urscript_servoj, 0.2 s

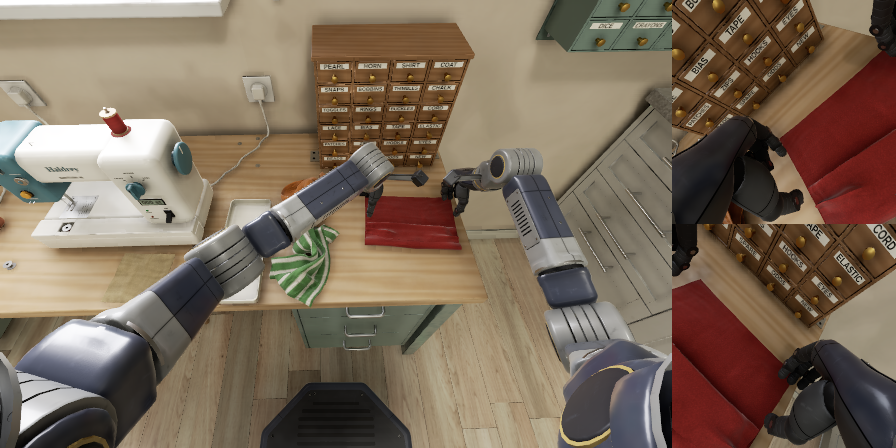R joints 45 46 -54 69 38 -68 -5, 595 -304 293, -11 -2 -99, 98 16 -12, 45, tips 15 17 125, 21 77 125, 4 77 125, -13 77 122, -27 80 109. L joints -13 56 -51 48 19 -68 45, 595 -92 292, -12 1 -99, -98 14 12, 29, tips 14 -17 124, 15 -77 125, 6 -43 74, -10 -40 66, -21 -40 59. Torso joints 587. Base. Head 0 55. Camera 106 -1 904, 57 0 -82, 0 -100 0
servoj([0.7873, 0.7944, -0.9441, 1.2053, 0.6610, -1.1800, -0.0823]) # right
rq_move(135) # right
set_thumb([0.015, 0.017, 0.125]) # right
set_index([0.021, 0.077, 0.125]) # right
set_middle([0.004, 0.077, 0.125]) # right
set_ring([-0.013, 0.077, 0.122]) # right
set_little([-0.027, 0.080, 0.109]) # right
servoj([-0.2313, 0.9705, -0.8910, 0.8394, 0.3347, -1.1808, 0.7805]) # left
rq_move(179) # left
set_thumb([0.014, -0.017, 0.124]) # left
set_index([0.015, -0.077, 0.125]) # left
set_middle([0.006, -0.043, 0.074]) # left
set_ring([-0.010, -0.040, 0.066]) # left
set_little([-0.021, -0.040, 0.059]) # left
set_torso([0.587])
set_base([0.000, 0.000, 0.0000])
set_head([0.0008, 0.9609])

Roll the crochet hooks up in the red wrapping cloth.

servoj([0.7835, 0.7828, -0.9305, 1.1954, 0.6539, -1.1112, -0.0902]) # right
rq_move(120) # right
set_thumb([0.015, 0.014, 0.125]) # right
set_index([0.021, 0.080, 0.125]) # right
set_middle([0.004, 0.080, 0.125]) # right
set_ring([-0.013, 0.080, 0.122]) # right
set_little([-0.027, 0.082, 0.109]) # right
servoj([-0.2305, 0.9679, -0.9035, 0.8328, 0.2833, -1.1218, 0.8094]) # left
rq_move(166) # left
set_thumb([0.015, -0.013, 0.124]) # left
set_index([0.015, -0.080, 0.125]) # left
set_base([0.000, 0.000, -0.0001])
